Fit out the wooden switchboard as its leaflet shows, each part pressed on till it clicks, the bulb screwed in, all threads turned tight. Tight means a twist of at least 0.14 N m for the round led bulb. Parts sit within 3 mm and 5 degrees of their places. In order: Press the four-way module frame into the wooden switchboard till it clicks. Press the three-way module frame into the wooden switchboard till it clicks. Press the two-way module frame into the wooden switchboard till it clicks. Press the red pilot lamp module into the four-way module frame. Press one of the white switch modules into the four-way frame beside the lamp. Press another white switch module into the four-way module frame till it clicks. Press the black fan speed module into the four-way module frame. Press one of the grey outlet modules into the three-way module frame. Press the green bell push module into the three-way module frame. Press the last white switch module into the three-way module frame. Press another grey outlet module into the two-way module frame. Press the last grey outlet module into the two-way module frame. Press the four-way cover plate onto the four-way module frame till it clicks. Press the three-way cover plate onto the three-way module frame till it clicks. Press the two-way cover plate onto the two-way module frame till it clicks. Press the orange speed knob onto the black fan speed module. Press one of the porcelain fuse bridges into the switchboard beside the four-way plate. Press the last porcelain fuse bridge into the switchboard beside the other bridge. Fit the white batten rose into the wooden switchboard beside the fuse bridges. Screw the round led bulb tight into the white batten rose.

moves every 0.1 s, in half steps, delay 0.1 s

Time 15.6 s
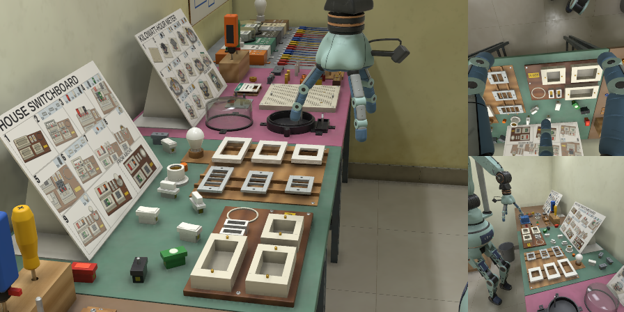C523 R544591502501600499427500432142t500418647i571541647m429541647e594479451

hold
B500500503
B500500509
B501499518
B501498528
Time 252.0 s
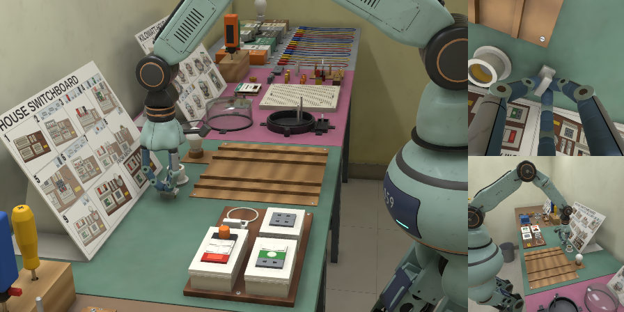C523 R459644552500600500462500408010t500482648i509506648m492507648e520521541

hold
R502476498
R505450493
R523436471500496502500
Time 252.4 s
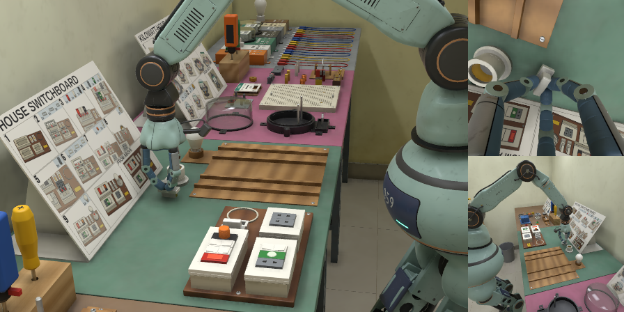C523 R459643552500600500462500408010t500481647i509505647m492505648e521519541

R545438447498494502500
R564458427498492500500
R574480415498490500500
R575494411496488501500
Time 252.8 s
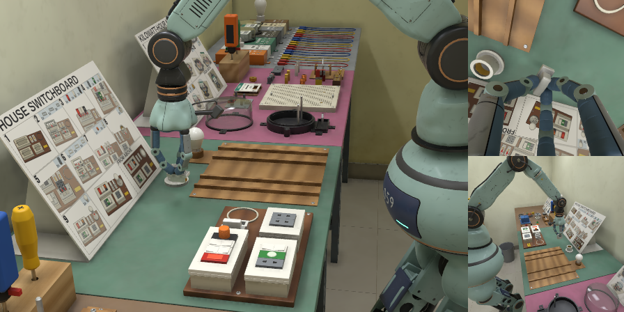C523 R468631542499600499465499406010t500481647i509505647m492505648e531507536

R575498411496488499500
R575502413496490499500
R573504413496492501500
R563506425498494500500
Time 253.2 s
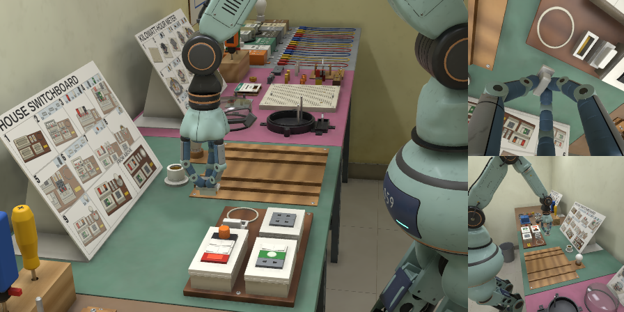C523 R485630523498600497474496404010t500481647i509505647m492505648e539498527

R552512442498496498500
R532520464498498498500
R515526483
R505518495
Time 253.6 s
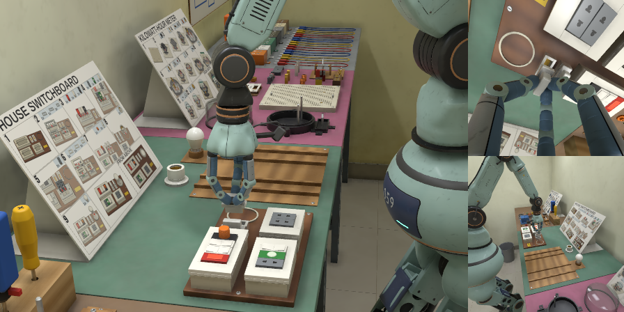C523 R496633510498600496477495403010t500481647i509505647m492505648e543496521

hold
R500500500
hold
hold
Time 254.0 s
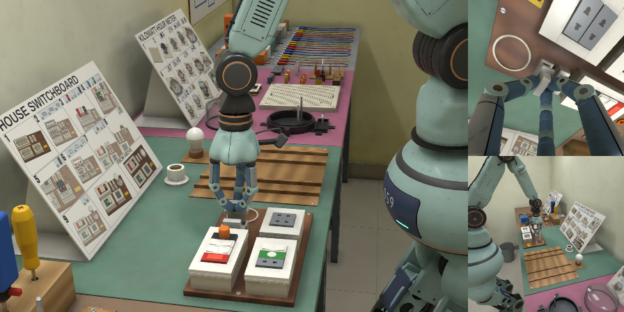C523 R497635509498600495477495403010t500481647i509505647m492505648e542497521

R500502500498498502500
R500504500495498505500
R500506500
R500508500
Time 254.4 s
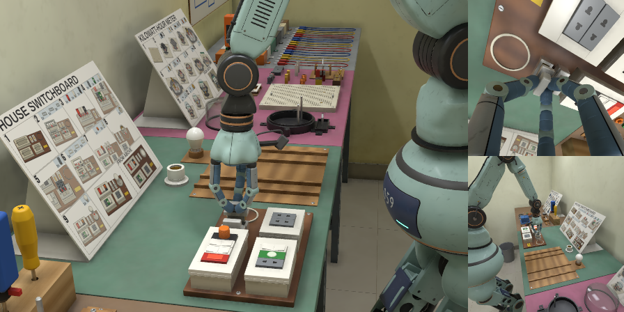C523 R497636509496600493478492403010t500481647i509505647m492505648e542497521

R500508500
R500508500
R500508500
R500508500
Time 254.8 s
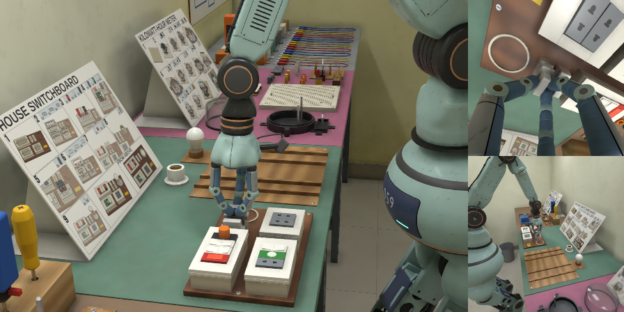C523 R497637509496600493478492403010t500481647i509505647m492505648e541498521

R500510498
R500512498
hold
R500502500
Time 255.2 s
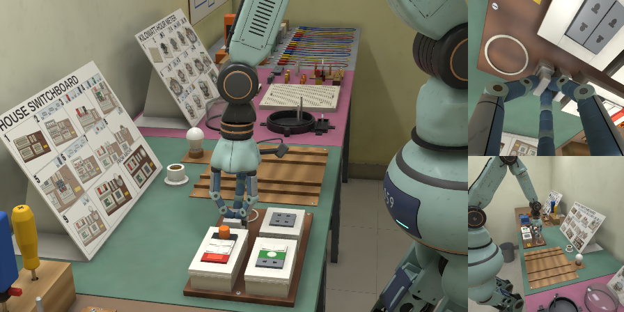C523 R497640509496600493478492403010t500481647i509505647m492505648e539499521

hold
hold
Rt500485500i499500500m499500498
Rt500483498m499499497
Rt500484497i498501500m498500497
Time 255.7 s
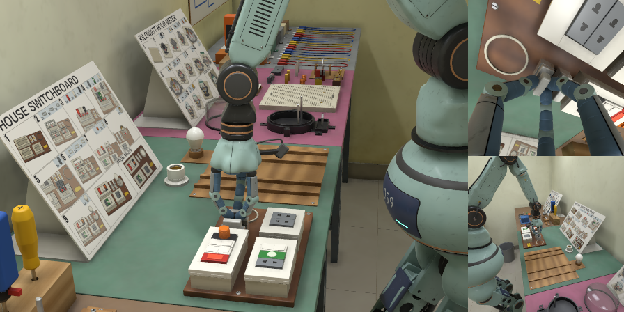C523 R497640509496600493478492403012t500478647i509504647m492505647e539500521

Rt500495500
Rt500504502i500500499m499500500
Rt500507502i501500500m500500503
Rt500506501m504498502
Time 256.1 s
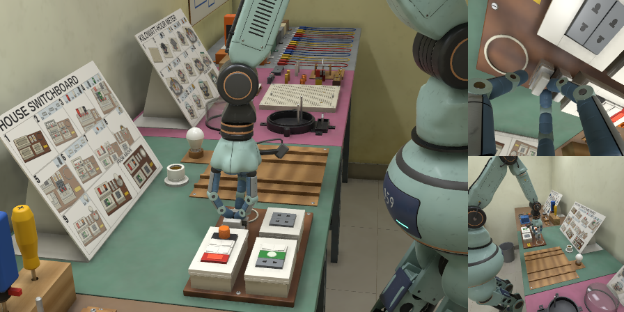C523 R497640509496600493478492403021t500465646i507505647m490505644e539500521

Rm502499502
hold
Rm500500499
hold
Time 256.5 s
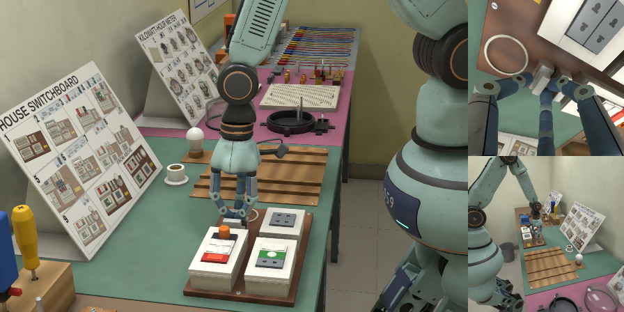C523 R497640509496600493478492403016t500471647i508505647m492505648e539500521

Rm500500498
Rm499499498
hold
Rm499499500
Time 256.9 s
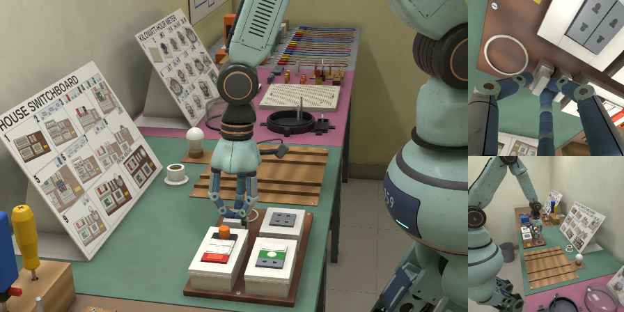C523 R497640509496600493478492403016t500471647i508505647m491505645e539500521

R499500496m499499501
R499498494m500499503
R499490496
R500482498m501500500
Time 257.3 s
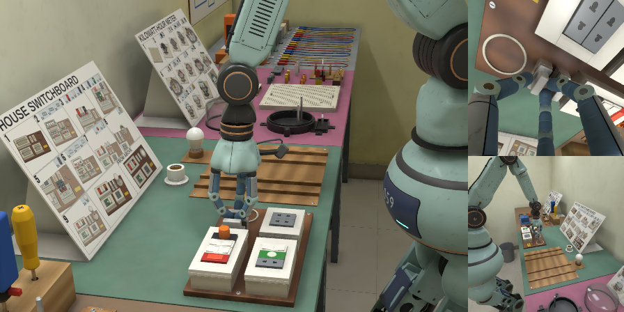C523 R497639508496600493478492403017t500471647i508505647m490505647e539500520

R500480500500500502500
R500480500
R501484504502500498500
R501492508504498497500
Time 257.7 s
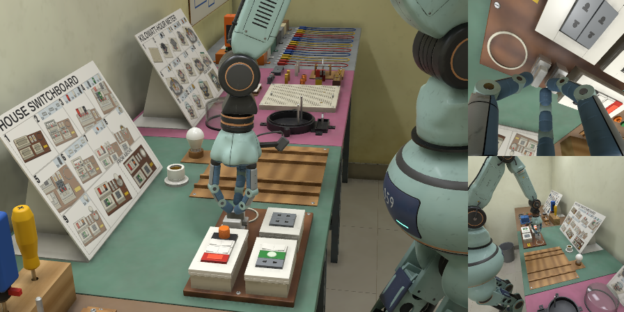C523 R497635508495600493478492403016t500471647i508505647m491504647e542497521

R500498512508498497500
R503500516509498494500
R502504512507498495500
R502508510
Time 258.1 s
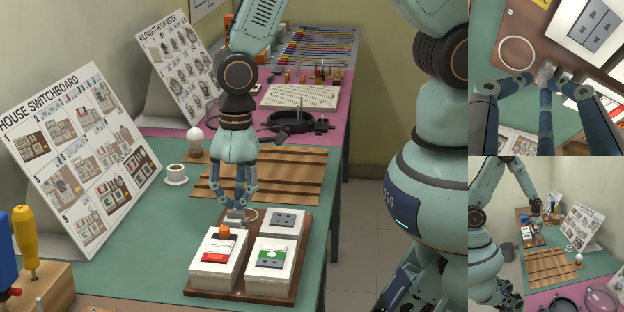C523 R497634511499600498479498402016t500471647i508505647m491504647e542497521

R501512504502500498500
R500514502
R500516500
R500520500m500501500
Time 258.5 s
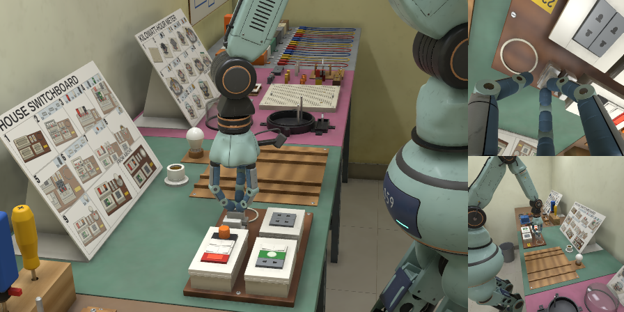C523 R497636512500600500479500402016t500471647i508505646m491504646e540498521

R500526500m500502501
R500528502i500501502m500504502
R500528502i500502503m500506503
Ri497502503m500508504
R500516502i495502502m501509504
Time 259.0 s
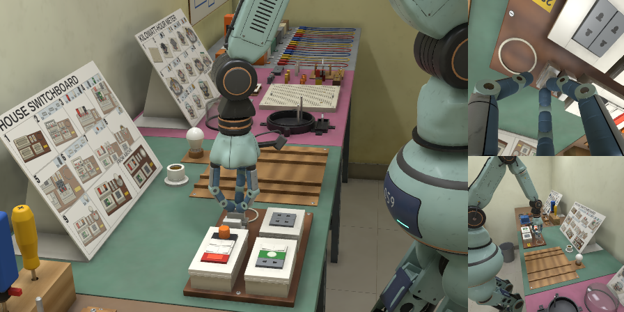C523 R497637512499600499479499402016t500471647i509504645m492503645e540499521

R500504502
R500492502502500500500
R500480500i502500499m499500499
R500480500m499495497
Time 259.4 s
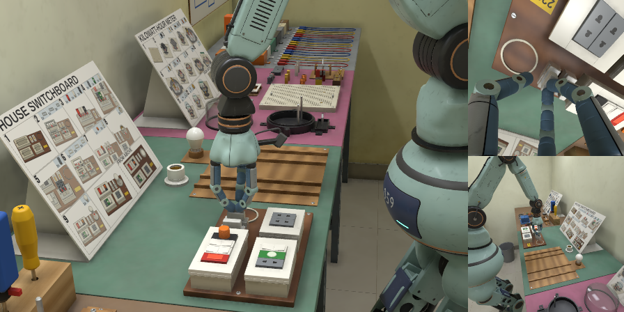C523 R498636512500600500479500402017t500471647i506506648m492510649e541498521

Ri502499499
Ri501500500m500498500
hold
R498498500t500504499i512507500m488507500
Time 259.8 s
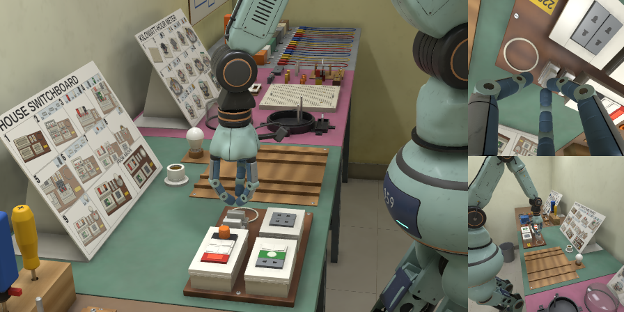C523 R497633512500600500479500402016t500471647i508505646m491505646e543497521

R494486513500502500500t500495500i521512500m479512500
R483474532500508500500
R467478561500530500500
R453490586500552500500
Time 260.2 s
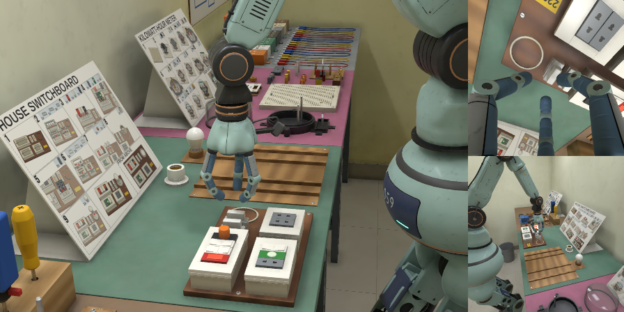C523 R496630515500600500476500403043t500468647i525514646m475514647e544495523

R447496597500568500500
R447500597500576500500
R448500595500580500500
R452500590500580500500
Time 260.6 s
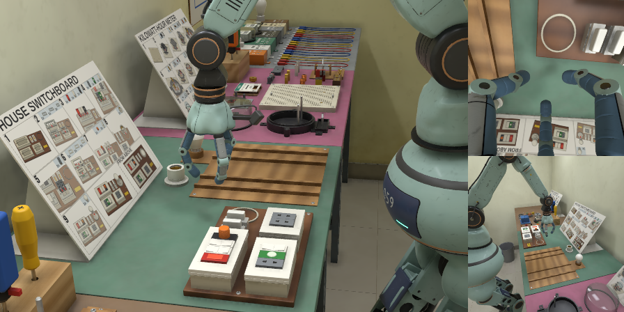C523 R484629535500600499434500425052t500466647i529517646m471517647e539498532

R452500590502580502500
R450502593502580502500
R448504595500578502500
R450508593500570500500
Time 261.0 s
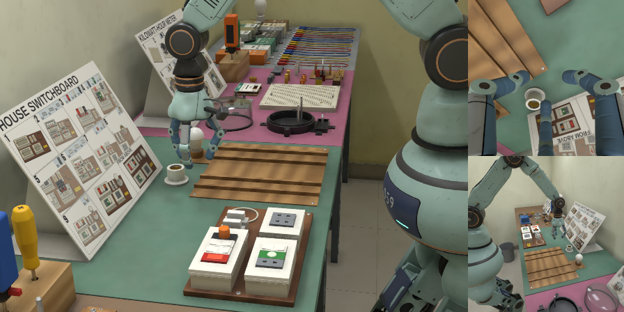C523 R473629555500600500403500476052t500466647i529517646m470517647e533504541

R458522579500554500500
R467534561500538502500
R482538534502520502500
R492534512
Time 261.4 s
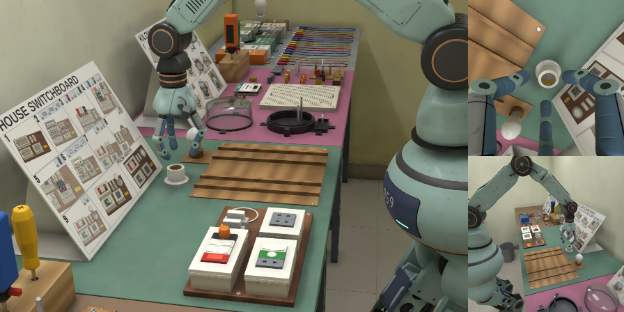C523 R464633572500600499402500518052t500466647i529517646m470517647e526514550

R498520502
hold
hold
hold
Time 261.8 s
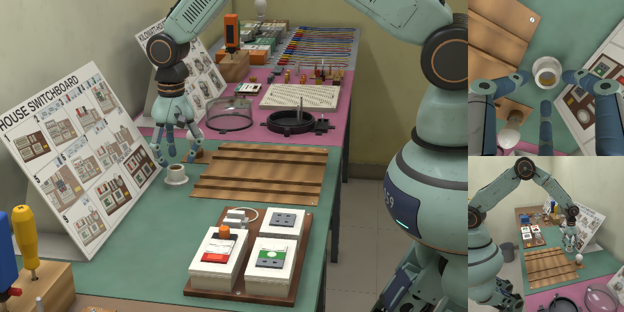C523 R463638574500600500402500521052t500466647i529517646m470517647e524517552

R499512496
R499522494
R499530496
R500532500
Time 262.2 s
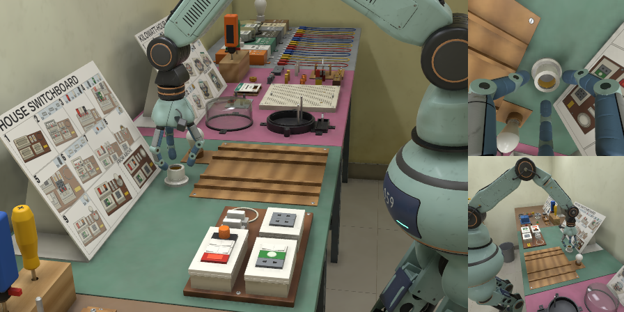C523 R462640573500600501402500521052t500466647i529517646m470517647e523519552

R500528500
R500520500
R500514500
R498508500
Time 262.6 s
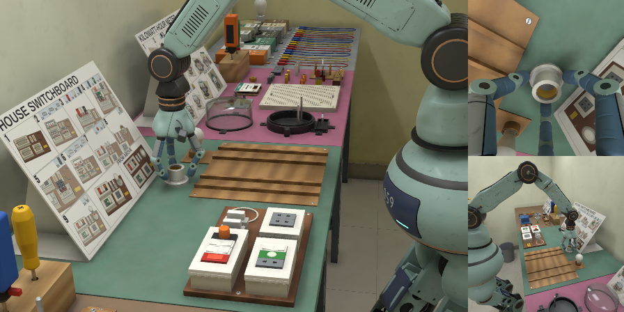C523 R463646573500600500402500521052t500466647i529517646m470517647e521522552

R500504500
R500502500
hold
hold
Rt500511500i491495500m508496500
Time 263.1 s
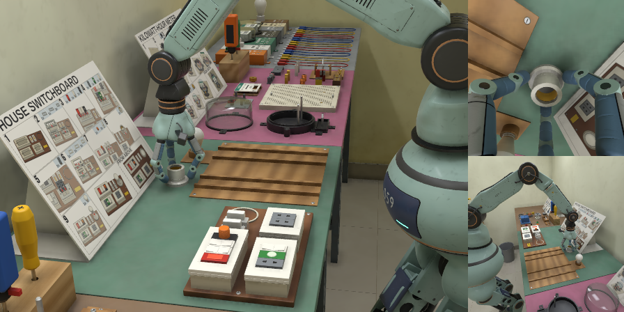C523 R462647573500600500402500521052t500466647i529517646m470517647e521523552

Rm510495500
hold
Rt500504499i495497500m505497499
Rt500506498i492495499m508495498
Rt500507498i489493498m511493497
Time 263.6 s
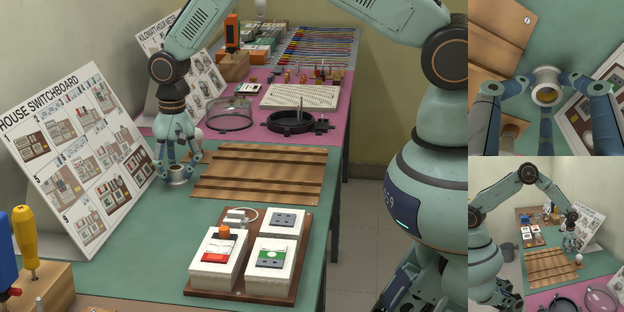C523 R462647573500600500402500521036t500475647i523513648m477513648e521523552

Rt500509497i486492496m514492495
Rt500510496i484491494m516491493
Rt500512495i483491492m519490491
Rt500514494i483492492m520490491
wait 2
R502476498
R508452488500502500500
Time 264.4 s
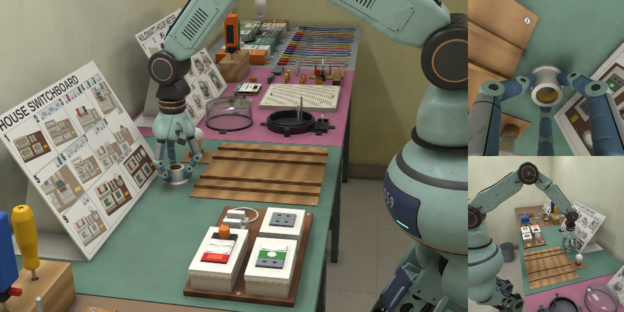C523 R463647573500600500402500521034t500476647i522512648m477513648e521523552

R531446460500506500500
R554456431500510500500
R567472412498514500500
R570490406498516498500
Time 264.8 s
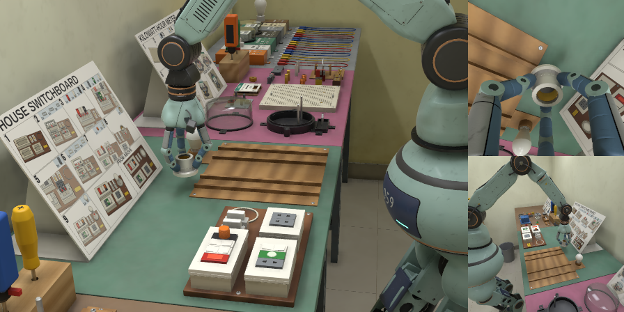C523 R471637562499600501404499526034t500476647i522512648m478513648e527512547

R570500406500516498500
R572500405500518498500
R572500407498516500500
R570502408498514500500
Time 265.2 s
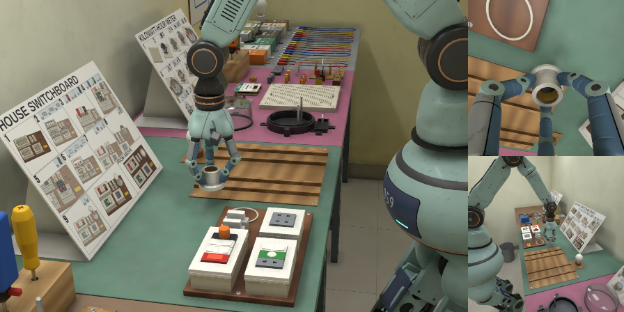C523 R487636542499600501408499539034t500476647i522512648m478513648e535502536

R561506422498512498500
R549512436500508498500
R529520460
R514526479
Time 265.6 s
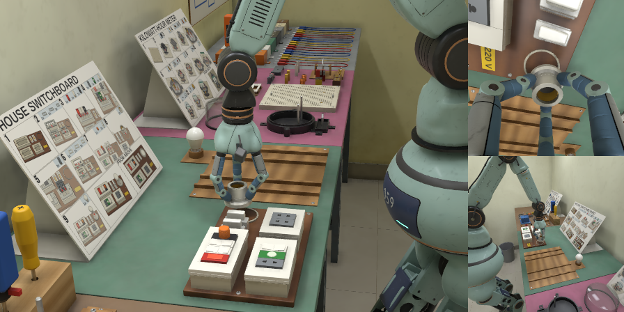C523 R499638526499600501411499545034t500476647i522512648m478513648e540498528

R503518493
R500506500
R500500502498500500500
hold
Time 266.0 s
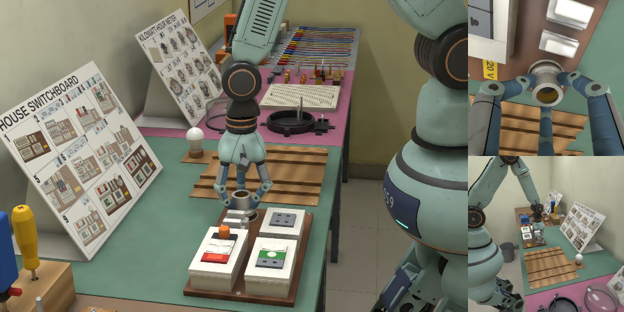C523 R500641525500600501411499545034t500476647i522512648m478513648e538500526

R500500500
hold
R500504498500500502500
R502506498501500504500
R502508498
